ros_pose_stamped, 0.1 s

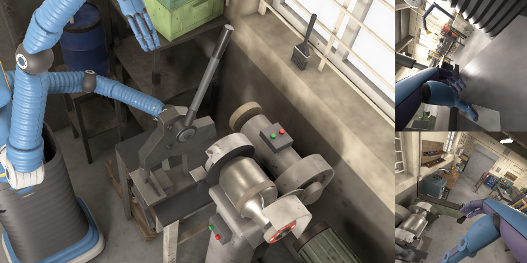R 468 -455 1948, 28 -6 -96, -20 -98 0, 116, tips 15 -27 139, 23 111 142, 6 111 142, -11 111 137. L 631 -215 864, -5 -30 -95, 91 38 -17, 61, tips 15 -4 143, 23 -80 142, 6 -80 142, -11 -81 137. Camera 23 -1347 2801, 36 48 -80, 85 -52 6
right_pose: {position: {x: 0.4680, y: -0.4547, z: 1.9476}, orientation: {x: 0.985, y: -0.097, z: 0.143, w: 0.014}}
right_gripper: {position: 0.1162}
right_thumb: {thumb_x: 0.0150, thumb_y: -0.0270, thumb_z: 0.1387}
right_index: {index_x: 0.0230, index_y: 0.1107, index_z: 0.1422}
right_middle: {middle_x: 0.0061, middle_y: 0.1109, middle_z: 0.1421}
right_ring: {ring_x: -0.0106, ring_y: 0.1115, ring_z: 0.1375}
left_pose: {position: {x: 0.6305, y: -0.2153, z: 0.8643}, orientation: {x: 0.537, y: 0.829, z: -0.142, w: 0.064}}
left_gripper: {position: 0.0613}
left_thumb: {thumb_x: 0.0149, thumb_y: -0.0035, thumb_z: 0.1432}
left_index: {index_x: 0.0230, index_y: -0.0799, index_z: 0.1422}
left_middle: {middle_x: 0.0059, middle_y: -0.0797, middle_z: 0.1422}
left_ring: {ring_x: -0.0105, ring_y: -0.0805, ring_z: 0.1374}

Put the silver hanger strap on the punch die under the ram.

right_pose: {position: {x: 0.4679, y: -0.4548, z: 1.9477}, orientation: {x: 0.985, y: -0.097, z: 0.144, w: 0.015}}
left_pose: {position: {x: 0.6297, y: -0.2159, z: 0.8588}, orientation: {x: 0.537, y: 0.829, z: -0.142, w: 0.064}}
left_gripper: {position: 0.0612}
left_thumb: {thumb_x: 0.0149, thumb_y: -0.0027, thumb_z: 0.1429}
left_index: {index_x: 0.0230, index_y: -0.0800, index_z: 0.1423}
left_ring: {ring_x: -0.0105, ring_y: -0.0804, ring_z: 0.1374}
